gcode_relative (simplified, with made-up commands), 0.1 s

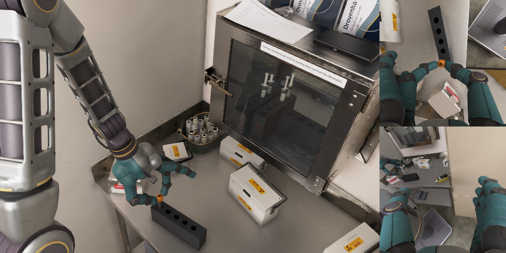R 336 -283 379, 59 71 -40, 70 -69 -18, 202, tips 0 -119 232, 37 116 235, 0 116 235, -37 116 235. L 284 524 154, 33 -8 -94, -81 -53 -24, 17, tips 0 20 229, 37 -139 224, 0 -26 234, -37 -125 231. Camera 291 -156 1106, 11 72 -68, 99 -14 1

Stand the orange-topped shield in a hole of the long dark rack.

T2 G91 G1 X0.2 Y-0.2 Z-2.4 A0.0 B0.0 C0.0 S2.7
